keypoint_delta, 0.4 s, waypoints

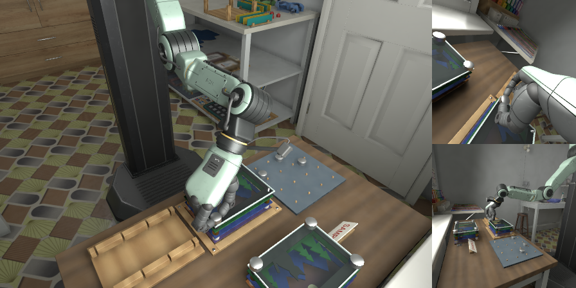R 1 513 393, 0 100 0, -67 0 -74, 9, tips 23 36 128, 24 75 130, 8 54 76, -13 52 67. Base. Camera 1304, 0 61 79, 100 -1 0

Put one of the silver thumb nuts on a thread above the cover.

R500500501503500502497500496t499498500i501505500m500500503r500499503 B500500500
